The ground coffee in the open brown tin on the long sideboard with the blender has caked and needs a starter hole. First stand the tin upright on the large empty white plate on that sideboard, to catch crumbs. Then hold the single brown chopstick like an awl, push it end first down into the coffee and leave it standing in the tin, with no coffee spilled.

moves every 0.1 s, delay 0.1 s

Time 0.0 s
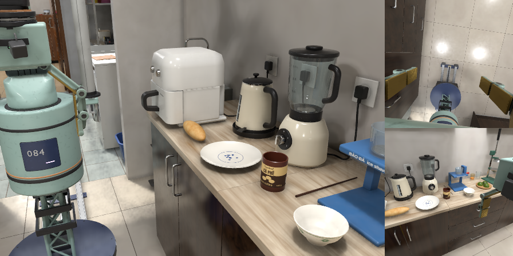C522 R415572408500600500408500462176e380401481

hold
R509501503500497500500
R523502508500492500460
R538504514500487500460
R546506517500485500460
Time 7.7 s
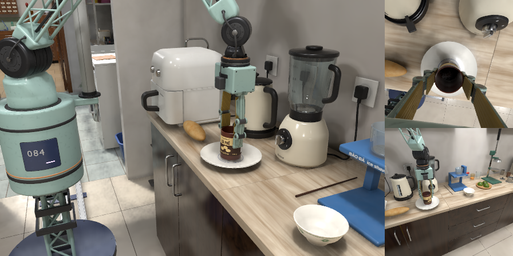C522 R533609498499600500541500409070e461433516

hold
hold
R500501500500500500524
hold
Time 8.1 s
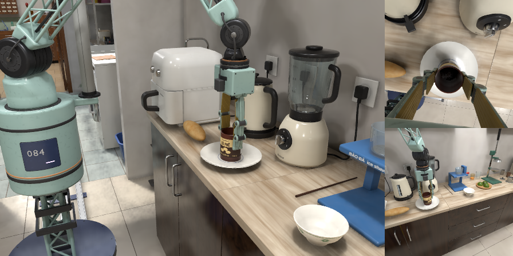C522 R533610498500600500541500409070e461433516

hold
hold
hold
hold
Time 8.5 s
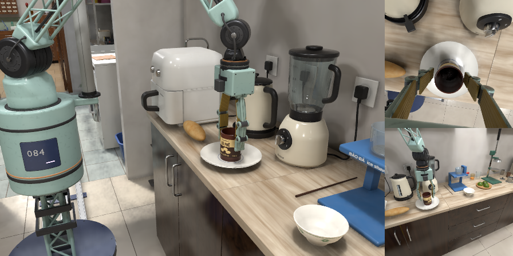C522 R533610498500600500541500409094e461433516

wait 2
R500484500
R501468499
R505456495
R512458489500500500460
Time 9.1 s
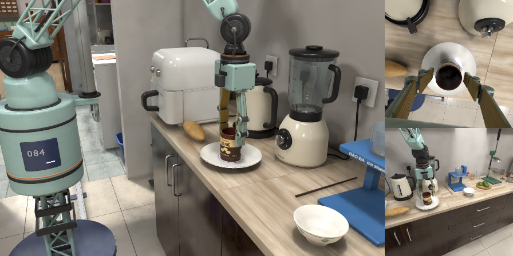C522 R533601498500600500541499409094e456428517

R523469478501500501460
R533482468500500501460
R539499461500499501460
R538507460500499500460
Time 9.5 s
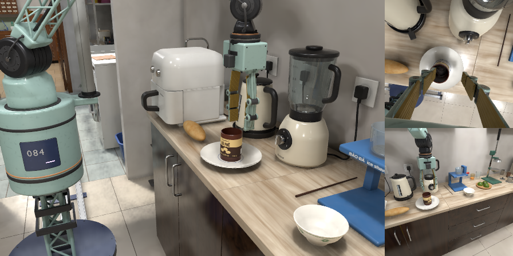C522 R543590488500600500541500409067e458431512

R536513458500500499462
R536518459
R534522460
R534524461498499498500
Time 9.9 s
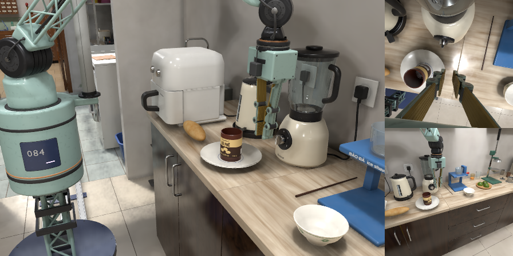C522 R556594473498600501542502409022e466442504

R533526461
R534527462
R533526464
R532525468
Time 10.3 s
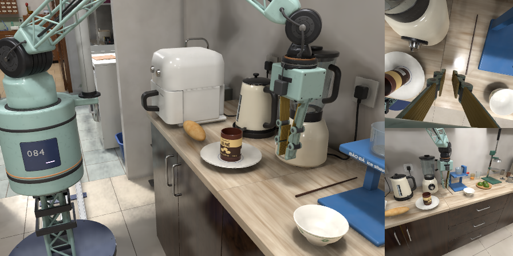C522 R570603457498600501542502409022e477460494

R527522473
R521518480
R512511489
R505505496
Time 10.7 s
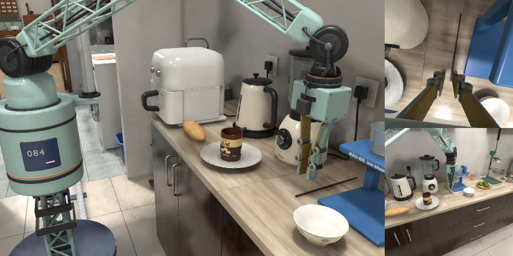C522 R581612446498600501542502409022e484477487

hold
hold
R500509500500500499496
R500518500
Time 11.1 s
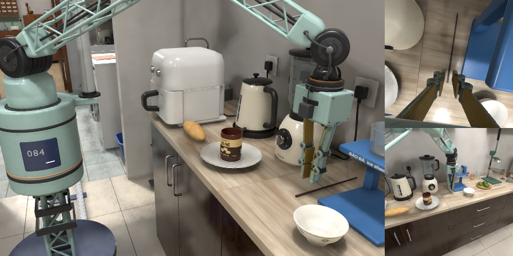C522 R582613445500600500542500409022e484477487

R500524499
R500521500
R500516500
R500513500
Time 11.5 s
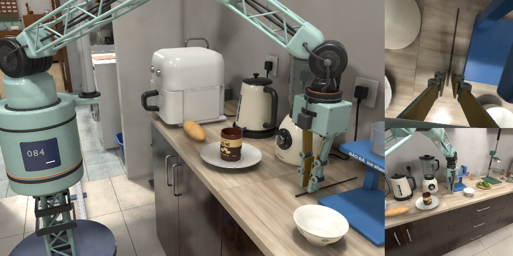C522 R582622445500600500542500409018e486482486

R500507500
hold
hold
R500501500500500500491
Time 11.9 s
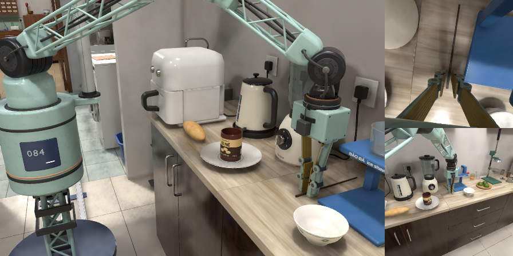C522 R582624445500600500542500409018e487483486

R500501500500500500491
R500501500500500500491
R500500500500500500487
hold
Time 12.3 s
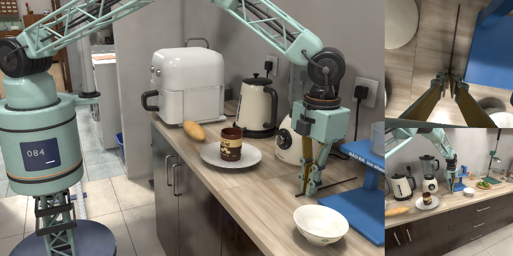C522 R582625445500600500542500409007e487483486

hold
hold
hold
R498488501501501501500
R495477503502503502500
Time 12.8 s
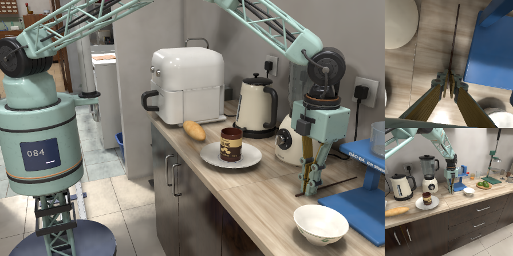C522 R582624445500600500542500409005e487483486

R490472507505508505500
R485478510508513508500
R482482512511515510500
R481480514512515510500
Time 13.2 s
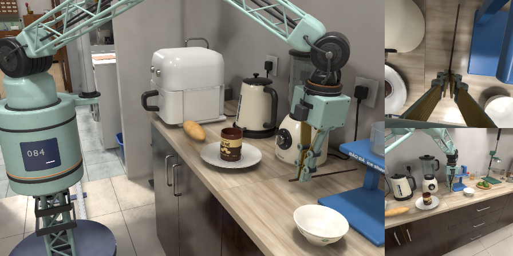C522 R577614448494600507529509405005e485479485

R481479515512515510500
R481478516513515510500
R481478516513514510500
R481478516513514510500
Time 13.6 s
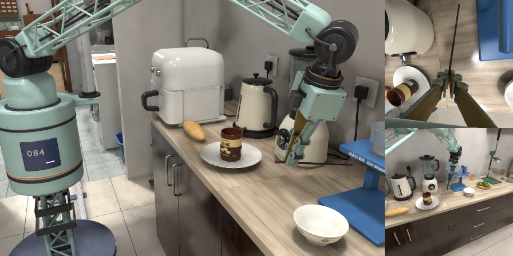C522 R569604456485595526504527404005e482479481

R481476516513514510500
R482475516514515510500
R483476516514515510500
R483476515514514511500
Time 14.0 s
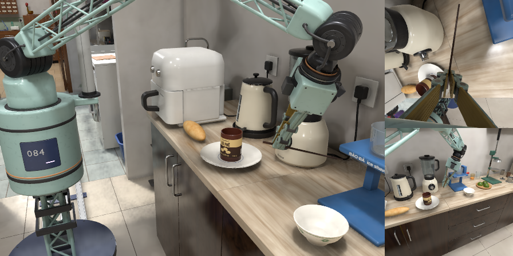C522 R561594462482588544480541411005e479477476

R483476515514514510500
R484475516514514510500
R485475516514514510500
R485474515514513510500
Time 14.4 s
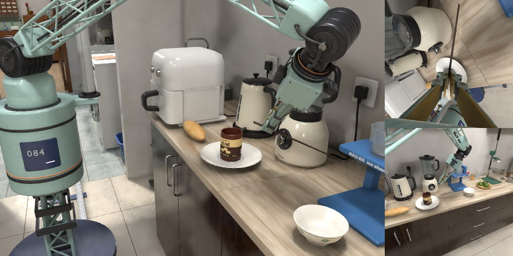C522 R556585468482578560460550423005e476475473

R486474515514513510500
R486475514514514510500
R487476514514514510500
R487476514514513510500
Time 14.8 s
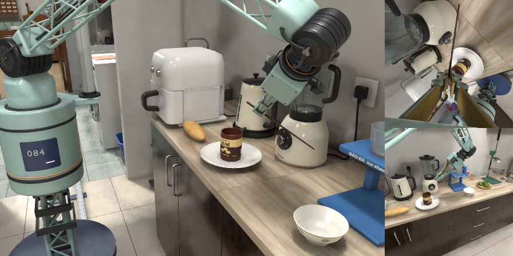C522 R550574474486564575440555442005e471471469

R487475514514513510500
R488476513514513510500
R488477513514513510500
R489478513513513510500
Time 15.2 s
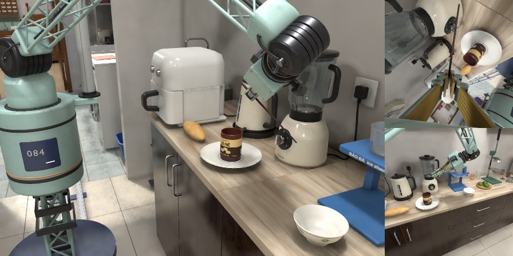C522 R545564480494548587423554465005e466466465

R489478512513513510500
R489479512513513510500
R489481511513513510500
R489482511513512510500
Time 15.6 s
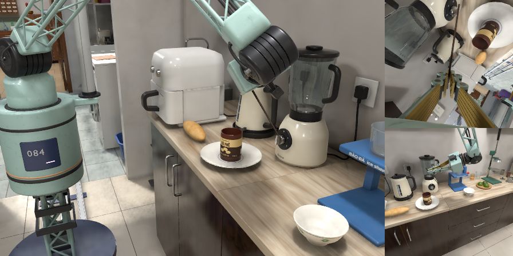C522 R540556486507532594412547490005e459459463

R490483510512512510500
R491484511512512511500
R491486510512512511500
R491488509512512511500
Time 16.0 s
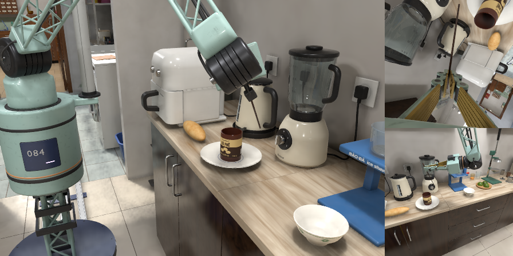C522 R536549491521518596407533514005e453453463

R491491508512511511500
R492493507512511510500
R493495506511511510500
R494498505510510510500
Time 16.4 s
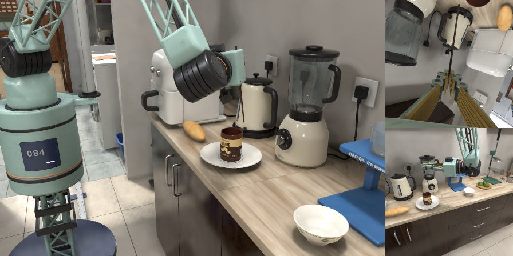C522 R533545494536505593408515535005e448447462

R496501503508508508500
R498503502506505506500
R499502501503502504500
hold
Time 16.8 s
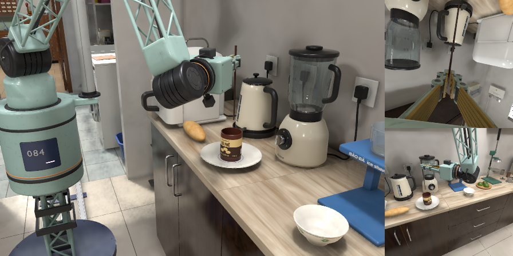C522 R531545495546499589411500546005e445446462

hold
R500513501
R500527502499500500500
R500538501
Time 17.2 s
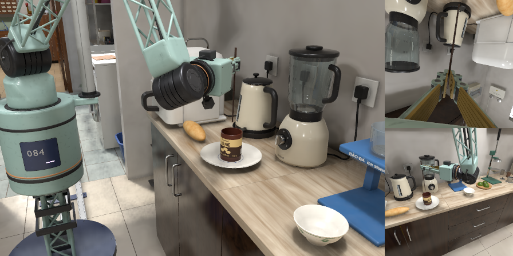C522 R531549496546501589411500546005e446446461

R499540501
R500540500
R500537500
R500530500
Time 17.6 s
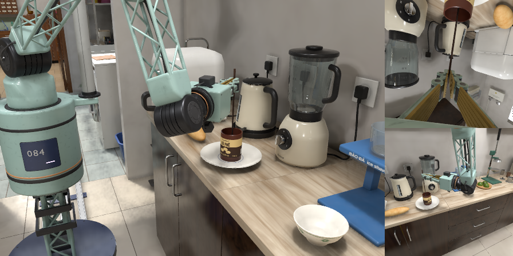C522 R531567496546500589411500546005e454461454

R500523500
R500517500
R500515500
R500512500
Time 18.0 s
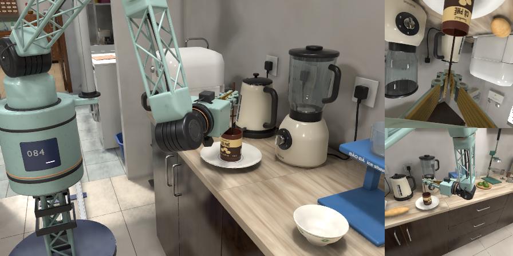C522 R531574496546500589411500546005e456466453

R501509501
R502505504498500502500
R504502508496500503500
R506499512494500503500
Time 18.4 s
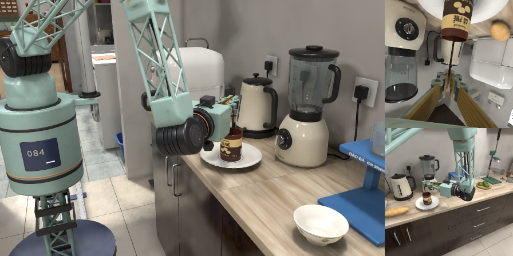C522 R532578497546502589411500546005e457468452

R507499513494501503500
R506499512494501503500
R504500510495500502500
R503500506
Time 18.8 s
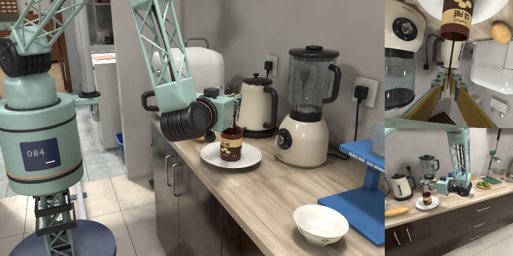C522 R535577502546510588411500547005e457462458

hold
hold
hold
hold
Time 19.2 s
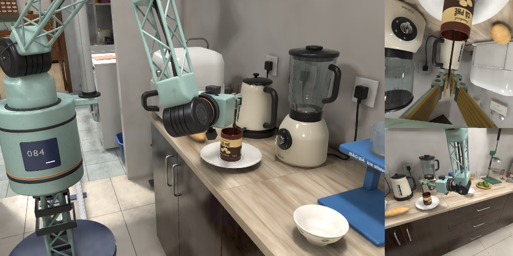C522 R535577503546512588411500546005e457460460

hold
R500500500500500500524
hold
hold
hold
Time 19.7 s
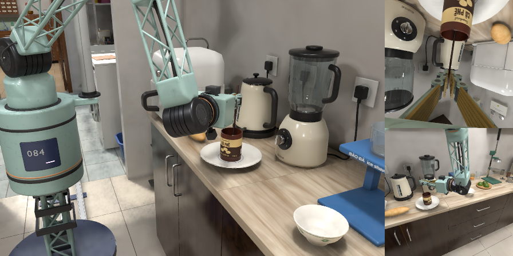C522 R535577503546512588411500546008e457460460

hold
hold
R498499496500500500520
R493496487
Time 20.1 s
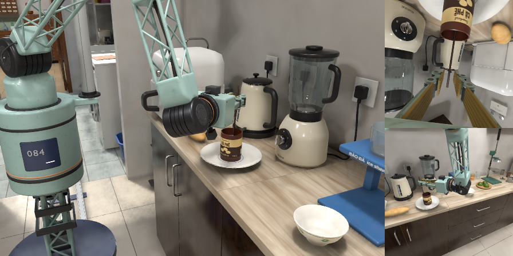C522 R535577503546512588411500546033e457460459

R488493477
R484490468
R482489464
R481488464
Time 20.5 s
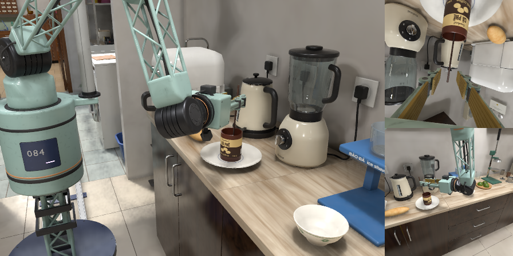C522 R531575495546512588411500546050e452459455

R484490468
R487492473
R491494481
R495497491
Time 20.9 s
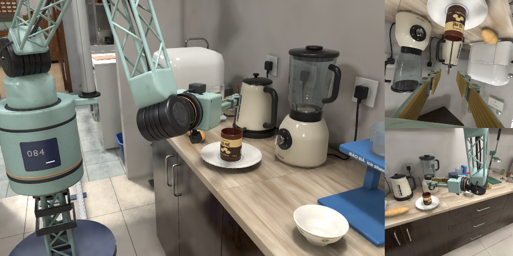C522 R524571481546512588411500546050e444457448

hold
hold
hold
hold
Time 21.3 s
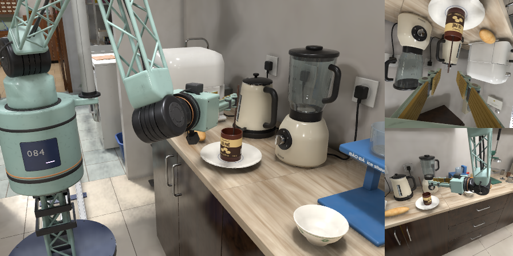C522 R522570479546512588411500546050e443457447

hold
hold
hold
hold
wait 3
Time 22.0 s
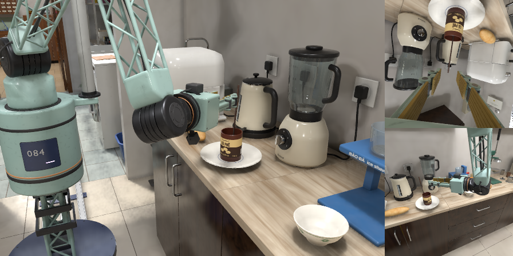C522 R522570479546512588411500546050e443457447

hold
hold
hold
hold
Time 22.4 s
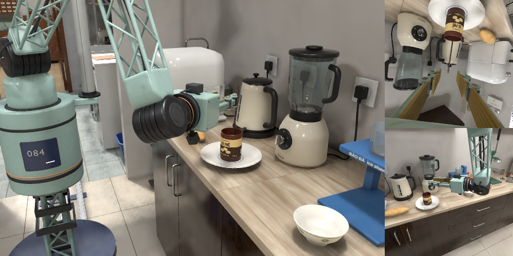C522 R522570479546512588411500546050e443457447

hold
hold
hold
hold
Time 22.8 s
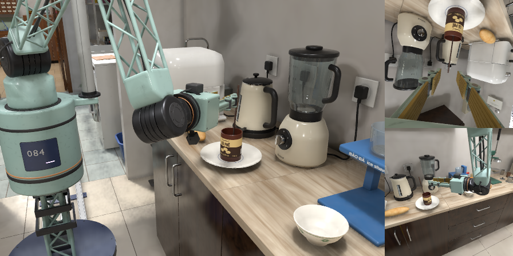C522 R522570479546512588411500546050e443457447

done
